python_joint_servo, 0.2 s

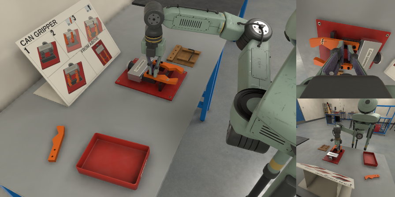R joints 72 105 -74 107 110 -100 -73, 662 -119 83, 0 0 -100, 93 37 0, 9. Torso joints 591. Base. Camera 185 507 712, 44 -55 -71, -79 -62 -2
arm.servo_j([1.250, 1.841, -1.296, 1.863, 1.915, -1.742, -1.268])
arm.gripper.move(0.009)
torso.move(0.591)
base.move(0.000, 0.000, 0.000)

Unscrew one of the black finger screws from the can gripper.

arm.servo_j([1.250, 1.842, -1.299, 1.865, 1.914, -1.739, -1.247])
arm.gripper.move(0.007)
